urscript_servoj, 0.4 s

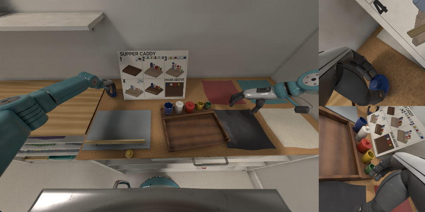R joints 77 81 -80 96 115 -54 -52, 455 -398 944, 0 0 -100, 57 82 0, 68, tips 15 5 124, 21 88 125, 4 88 125. L joints 74 36 -83 51 70 -37 16, 672 328 827, 0 0 -100, -100 9 0, 32, tips 15 -23 124, 21 -70 125, 5 -70 125. Torso joints 308. Base. Head 0 52. Camera 143 0 1357, 62 0 -79, 0 -100 0
servoj([1.3505, 1.4192, -1.4008, 1.6771, 1.9997, -0.9508, -0.9018]) # right
rq_move(73) # right
set_thumb([0.015, 0.005, 0.124]) # right
set_index([0.021, 0.088, 0.125]) # right
set_middle([0.004, 0.088, 0.125]) # right
servoj([1.2902, 0.6258, -1.4444, 0.8818, 1.2144, -0.6432, 0.2784]) # left
rq_move(170) # left
set_thumb([0.015, -0.023, 0.124]) # left
set_index([0.021, -0.070, 0.125]) # left
set_middle([0.005, -0.070, 0.125]) # left
set_torso([0.308])
set_base([0.000, 0.000, 0.0000])
set_head([0.0017, 0.9070])

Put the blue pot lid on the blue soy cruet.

rq_move(72) # right
set_thumb([0.016, 0.004, 0.124]) # right
set_middle([0.004, 0.089, 0.125]) # right
servoj([1.2906, 0.6252, -1.4442, 0.8803, 1.2157, -0.6441, 0.2769]) # left
rq_move(201) # left
set_thumb([0.015, -0.028, 0.124]) # left
set_index([0.021, -0.063, 0.125]) # left
set_middle([0.005, -0.061, 0.125]) # left
set_base([0.000, 0.000, 0.0001])
set_head([-0.0002, 0.9075])
